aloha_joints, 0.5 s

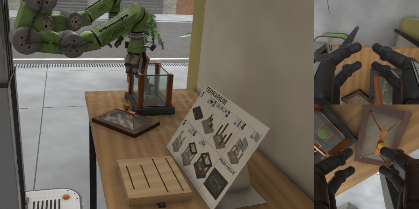R joints -14 -21 90 49 111 159 -109, 470 -95 238, 2 2 -100, -59 -81 -3, 44, tips 19 -30 146, 18 30 147, -18 30 146, -18 -30 146. L joints 34 -11 92 34 114 155 -98, 438 440 250, 0 0 -100, 100 4 0, 16, tips 18 16 146, 18 -16 146, -18 -16 147, -18 17 147. Torso joints 775. Base. Camera 166 -1593 672, 25 90 -36, 97 -24 6
[0.597, -0.195, 1.605, 0.602, 1.992, 2.702, -1.711, 0.13, 0.018, 0.016, 0.146, 0.018, -0.016, 0.146, -0.018, -0.016, 0.147, -0.018, 0.017, 0.147, -0.249, -0.370, 1.574, 0.859, 1.941, 2.773, -1.898, 0.35, 0.019, -0.030, 0.146, 0.018, 0.030, 0.147, -0.018, 0.030, 0.146, -0.018, -0.030, 0.146, 0.775, 0.000, 0.000, 0.000]

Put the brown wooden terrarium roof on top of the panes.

[0.596, -0.192, 1.608, 0.598, 1.989, 2.704, -1.712, 0.13, 0.018, 0.016, 0.146, 0.018, -0.016, 0.147, -0.018, -0.016, 0.147, -0.018, 0.017, 0.147, -0.215, -0.541, 1.294, 1.214, 2.096, 2.578, -1.530, 0.35, 0.019, -0.029, 0.147, 0.018, 0.030, 0.147, -0.018, 0.030, 0.146, -0.018, -0.030, 0.146, 0.773, 0.000, 0.000, 0.000]
